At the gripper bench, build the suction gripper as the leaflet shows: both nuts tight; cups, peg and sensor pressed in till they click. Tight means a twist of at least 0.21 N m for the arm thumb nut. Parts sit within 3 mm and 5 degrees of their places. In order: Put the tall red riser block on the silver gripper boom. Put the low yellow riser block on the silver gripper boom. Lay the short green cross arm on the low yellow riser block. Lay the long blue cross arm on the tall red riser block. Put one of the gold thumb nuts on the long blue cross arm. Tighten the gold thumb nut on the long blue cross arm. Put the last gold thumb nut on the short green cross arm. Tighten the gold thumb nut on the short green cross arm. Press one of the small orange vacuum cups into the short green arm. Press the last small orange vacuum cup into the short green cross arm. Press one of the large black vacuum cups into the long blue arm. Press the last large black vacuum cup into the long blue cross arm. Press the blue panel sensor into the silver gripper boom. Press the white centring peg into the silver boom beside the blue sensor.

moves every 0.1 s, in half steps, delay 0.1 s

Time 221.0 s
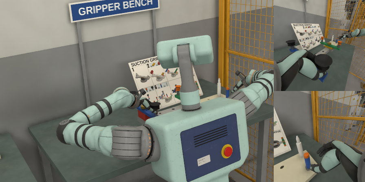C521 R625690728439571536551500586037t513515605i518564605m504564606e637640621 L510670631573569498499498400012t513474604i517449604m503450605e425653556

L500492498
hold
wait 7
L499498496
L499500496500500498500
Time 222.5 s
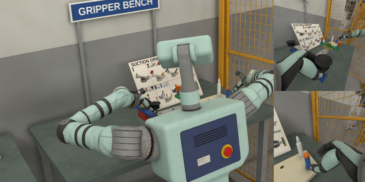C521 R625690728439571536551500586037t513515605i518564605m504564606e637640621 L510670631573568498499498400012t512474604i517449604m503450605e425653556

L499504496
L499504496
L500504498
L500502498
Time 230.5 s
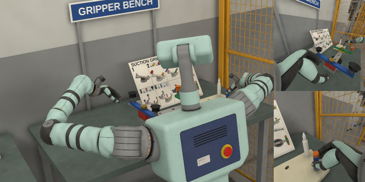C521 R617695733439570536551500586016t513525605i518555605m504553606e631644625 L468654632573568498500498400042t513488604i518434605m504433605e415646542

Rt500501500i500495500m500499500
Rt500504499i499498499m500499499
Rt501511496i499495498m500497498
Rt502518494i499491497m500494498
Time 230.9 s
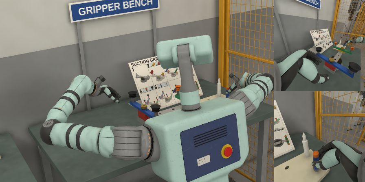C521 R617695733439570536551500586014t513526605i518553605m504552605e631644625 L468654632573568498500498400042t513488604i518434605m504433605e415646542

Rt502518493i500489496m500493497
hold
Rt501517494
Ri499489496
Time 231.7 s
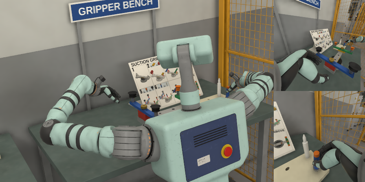C521 R617692733439570536551500586011t513528604i518552605m503551605e632643625 L469654633573568498500498400042t513488604i518434605m504433605e415646542

R455424481493490504500
R437426474491486504500
R426434470488484502500
R420436468488482502500
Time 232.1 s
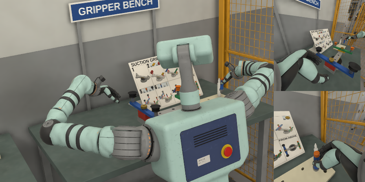C521 R607677728435571527544506590011t513528604i518552605m503551605e633633623 L468654632573568498500498400042t513488604i518434605m504433605e415646542

R417438466487482505500
R417442462486482503500
R415448456490482502500
R414454450490482500500
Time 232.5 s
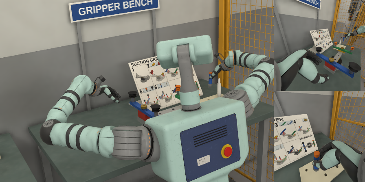C521 R589665720432572512532515594011t512528604i518552605m503551605e633626621 L468654632573568498500498400042t513488604i518434605m504433605e415646542

R414456448490480500500
R413462446494480499500e488478502
R413470443496482499500e489482504
R414476438498482498500
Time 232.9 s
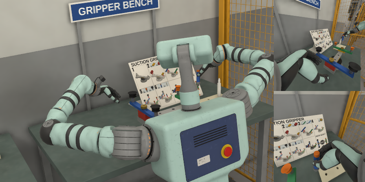C521 R570657709432573499519520596011t512528604i518552605m503551605e632621621 L469654632573568498500498400042t513488604i518434605m504433605e415646542

R415484436502484498500
R417496433505484497500
R421510433510486498500
R427526433515490501500
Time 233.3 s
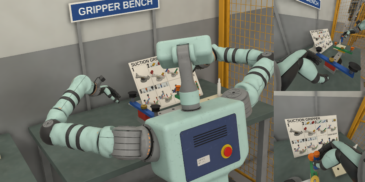C521 R550657692434575494508515599011t512528604i518552605m503551605e632620620 L468654632573568498500498400042t513488604i518434605m504433605e415646542

R433540434517492503500
R444554438517492505500
R454558446518494507500
R465548458514496507500
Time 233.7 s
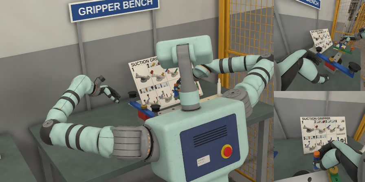C521 R539667681433574500503503600011t512528604i518552605m503551605e632621621 L468654632573568498500498400042t513488604i518434605m504433605e415646542

R475534470509498506500
R488516482
R496502493502500502500
hold
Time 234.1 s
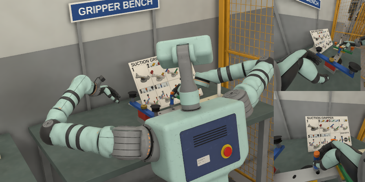C521 R534673676430571503502497600011t512528604i518552605m503551605e631625623 L468654632573568498500498400042t513488604i518434605m504433605e415646542

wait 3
R502496498
hold
R502496498
hold
hold
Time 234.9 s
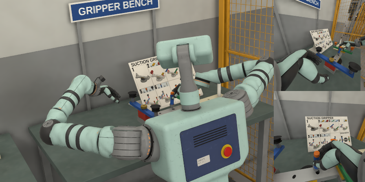C521 R534673676430571503502497600011t512528604i518552605m503551605e631625623 L468654632573568498500498400042t513488604i518434605m504433605e415646542

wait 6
R502498498499500496500
R504500497499500494500
R503500495498500492500
R501498496498500492500
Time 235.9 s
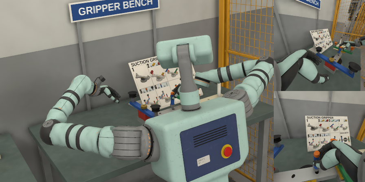C521 R535674676432573503502498600011t512528604i518552605m503551605e631625623 L468654632573568498500498400042t513488604i518434605m504433605e415646542

R499500496
R502502498e495494503
R502504498
R500502498
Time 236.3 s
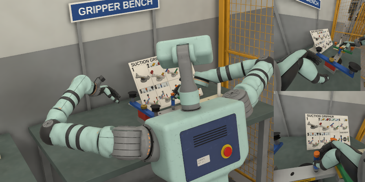C521 R535675676434575502502498600011t512528604i518552605m503551605e630624623 L468654632573568498500498400042t513488604i518434605m504433605e415646542

R499504496
R499502496
R500502498
R502504498
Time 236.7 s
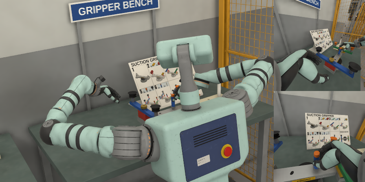C521 R535676676434575502502498600011t512528604i518552605m503551605e630624623 L468654632573568498500498400042t513488604i518434605m504433605e415646542

hold
hold
Rt503517494m501493497
hold
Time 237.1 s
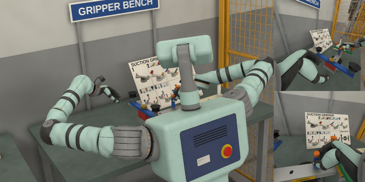C521 R535677676434575502502498600011t512528604i518552605m503551605e630625623 L468654632573568498500498400042t513488604i518434605m504433605e415646542

hold
R500500498
R500504498
R499506496
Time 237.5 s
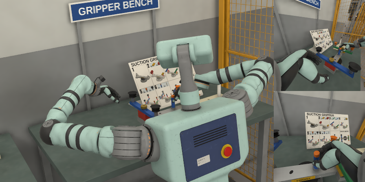C521 R535678676434575502502498600011t513528604i518552605m504551605e630625624 L468654632573568498500498400042t513488604i518434605m504433605e415646542

R499506496
R500510498
R500512498
R500512498
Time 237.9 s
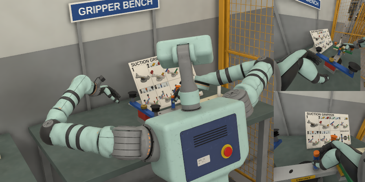C521 R535679676434575503501497600011t514528604i519552605m504551605e630626624 L468653632573568498500498400042t513488604i518434605m504433605e415646542

R500510498498500498500
R500504498t500516495i498488496
R500496498 L500498500
R500492498
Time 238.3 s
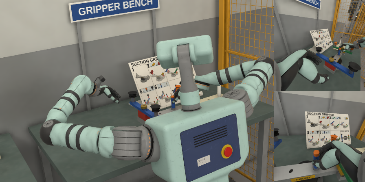C521 R535679676434575502501498600011t514528604i518552605m504551605e630626624 L468654632573568498500498400042t513488604i518434605m504433605e415646542

R500492498
R499492496
hold
R501496496
R501498496
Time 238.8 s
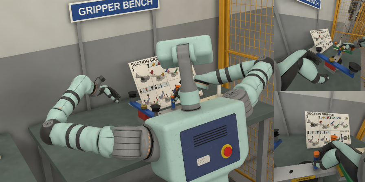C521 R535678676434575502501499600011t513528605i517552605m504551605e630625624 L468654632573568498500498400042t513488604i518434605m504433605e415646542

R499500496
hold
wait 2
R500498498t500509497i500494498m500496499
R500496498t500501500i500499500m500499500
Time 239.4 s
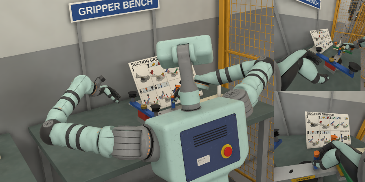C521 R535679676434575502501498600012t513528605i517552605m504551605e630625624 L468654632573568498500498400042t513488604i518434605m504433605e415646542

Rt500499500i500501500m500501500
Rt500499500i500501500m500502500
Rt500498500i500502500m500503500
R504494497t500498500i500503500m500503500
R522484496t500492500i500508500m500508500
R545472499t500490500i500509500m500509500
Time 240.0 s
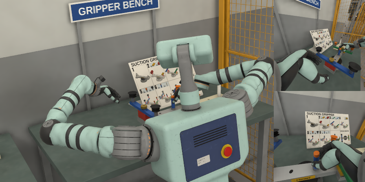C521 R535678676434575502501499600018t513525605i517555606m503554605e630625624 L468654632573568498500498400042t513488604i518434605m504433605e415646542

R564460513500506500500i500506500
R576452531500514502500
R577456547500518502500
R574466560500522500500
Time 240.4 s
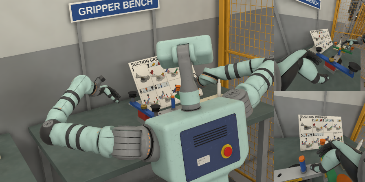C521 R551669681434575507508498600036t513515605i517564606m503563605e639621614 L469654632573568498500498400042t513488604i518434605m504433605e415646542

R575480564500524502500
R578490563500524502500
R578494563500526502500
R579496565502526502500
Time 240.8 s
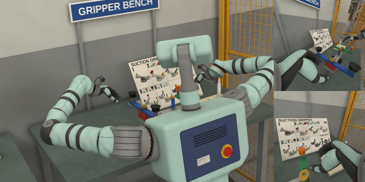C521 R565666695435574516524499597036t513515605i517564606m503563605e640621612 L468654632573568498500498400042t513488604i518434605m504433605e415646542

R579498565502526500500
R577496564502526500500
R577496564502526502500
R577498566500526502500e479506525
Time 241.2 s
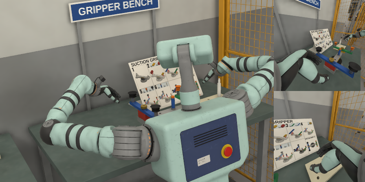C521 R583666711438573529542499591036t513515605i517564606m503563605e639622614 L468654632573568498500498400042t513488604i518434605m504433605e415646542

R577500566500526502500e472504530
R577502564502524500500e470514535
R571522559502524500500e467526539
R564544554502522502500
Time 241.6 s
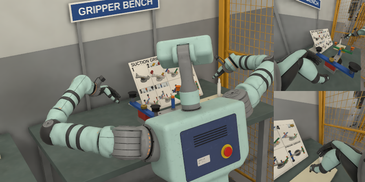C521 R600667726443572540558500582036t513515605i517564606m503563605e635624619 L468654632573568498500498400042t513488604i518434605m504433605e415646542

R553560548502518500500
R543568538502516500500
R532558526502514500500
R522540518502510500500
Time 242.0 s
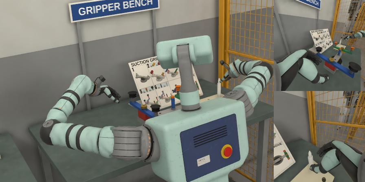C521 R613680738448571548568501573036t513515605i517564606m503563605e627633627 L468654632573568498500498400042t513488604i518434605m504433605e415646542

R510520508
R502506500
R499498496
R497496496
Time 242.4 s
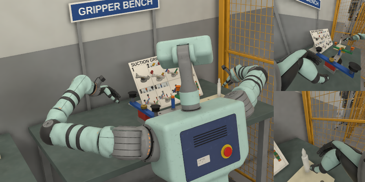C521 R616686741450571550571500570036t513515605i517564606m503563605e624638630 L468654632573568498500498400042t513488604i518434605m504433605e415646542

hold
hold
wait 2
R497494495
R496494493
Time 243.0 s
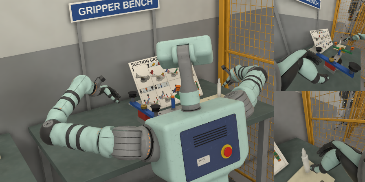C521 R616686741450571550571500570036t513515605i517564606m503563605e624638630 L468654632573568498500498400042t513488604i518434605m504433605e415646542

hold
hold
hold
R482508512
R467518527
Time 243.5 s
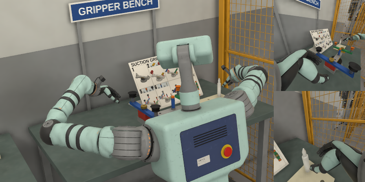C521 R616686741450571550571500570036t513515605i517564606m503563605e624638630 L468654632573568498500498400042t513488604i518434605m504433605e415646542

R465520528
R471516520502502500500
R486506509
R494498499
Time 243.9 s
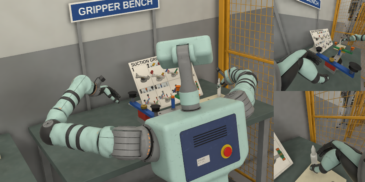C521 R609691747451571550572500570036t513515605i517564606m503563605e613646635 L468654633573568498500498400042t513488604i518434605m504433605e415646542

hold
hold
hold
Rt500505500i501496500m500497500
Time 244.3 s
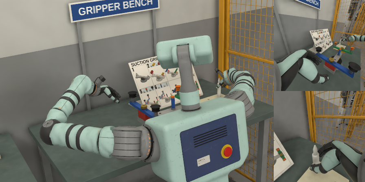C521 R609691747451571551572500570036t513515605i517564606m503563605e612646636 L469654632573568498500498400042t513488604i518434605m504433605e415646542

Rt500507500i501494500m500495500
Rt500507500i500494500m500495500
Rt500506500i500494500m500495500
Rt500505500i500494500m500495500
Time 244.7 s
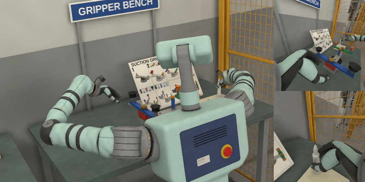C521 R609692748451571551572500570026t513521605i518558606m503559605e612646636 L468654632573568498500498400042t513488604i518434605m504433605e415646542

Rt500505500i500494500m500495500
Rt500506500i500493500m500494500
Rt500501500i500499500m500494500
Rt500500499i500499499m500494500
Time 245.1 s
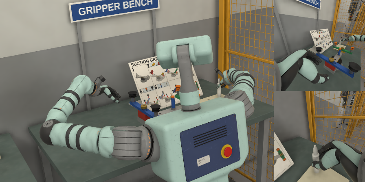C521 R609691748451571551572500569016t513524605i518553606m503553606e612646636 L468654632573568498500498400042t513488604i518434605m504433605e415646542

Rt500509498i499493498m500499499
Rt501516495i499489497m500498498
Rt501519495i499489497
Rt501517495m500497498
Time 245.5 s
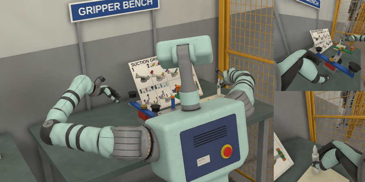C521 R609691748451571551572500569014t513525605i518552606m503551605e612646636 L468654632573568498500498400042t513488604i518434605m504433605e415646542

Ri499488496
Rm501496498
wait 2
R499474494
R496450493
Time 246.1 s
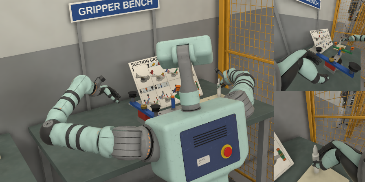C521 R609691748451571551572500570014t512526605i517552606m504551605e613645635 L468654632573568498500498400042t513488604i518434605m504433605e415646542

R479432486500494500500
R458422476500488500500
R442420467500484500500t502516495i500487496
R429424464500480500500t502518494i500486495m500495498
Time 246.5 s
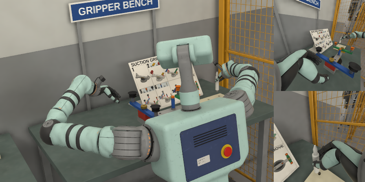C521 R604679746449571549569500572014t512526605i517552606m504551605e617636633 L469654632573568498500498400042t513488604i518434605m504433605e415646542

R425428464500478500500t503520493i499485495
R425428464500478500500t503521493
R425428462500478502500
R425428462500478502500
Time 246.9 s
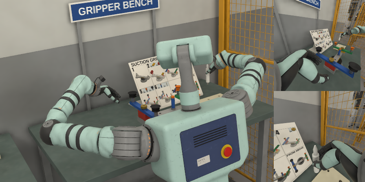C521 R589663738443571541557499582013t512526605i517552606m504551605e622626629 L468654632573568498500498400042t513488604i518434605m504433605e415646542

R423428463500478500500
R423426465500478500500
R425428464500478500500e482470502
R425430464500478500500e480474502
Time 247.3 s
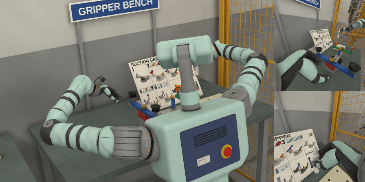C521 R570646729436571530542499591013t512526605i517553606m504551605e621619627 L468654632573568498500498400042t513488604i518434605m504433605e415646542

R424436459500478500500e480480504
R425452452500478500500t503520493i500484494
R433488440500478502500
R442524428500478502500
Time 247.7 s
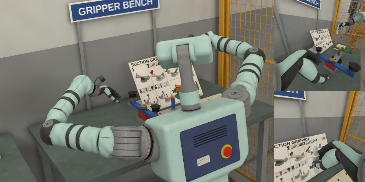C521 R556635721433571520528499596013t512526605i518552606m504551605e620615627 L468654632573568498500498400042t513488604i518434605m504433605e415646542

R449544423500478500500
R449548423500478500500
R450550425498478500500
R447550423498478500500
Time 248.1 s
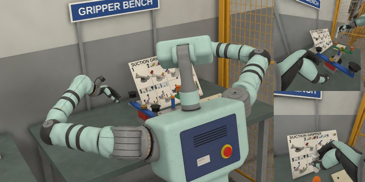C521 R544644705430571510512498599013t512526605i519552606m504551605e625617624 L468654632573568498500498400042t513488604i518434605m504433605e415646542

R447550423500478500500
R449550423500478500500
R449550423498478500500
R449550423498478500500
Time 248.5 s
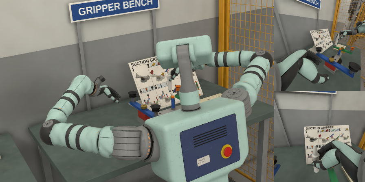C521 R532655688430571499496498600013t512526605i519552606m504551605e627619624 L468654632573568498500498400042t513488604i518434605m504433605e415646542

R450548427500478500500e486508513
R453542432500480500500t504520493
R464532444500486500500
R475522460500490500500
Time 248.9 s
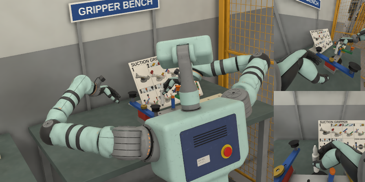C521 R521666672431571487480498598013t512526605i519552606m504551605e624621627 L468654632573568498500498400042t513488604i518434605m504433605e415646542

R487510478
R496502493498498500500
R499498496498498500500
hold
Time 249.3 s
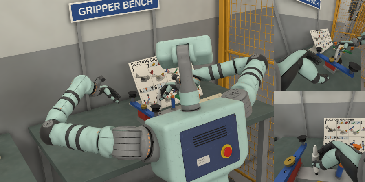C521 R518670666431571484476499597013t513526605i519552606m504551605e623623628 L468654632573568498500498400042t513488604i518434605m504433605e415646542

hold
hold
hold
R502498500
R504498499t505520493
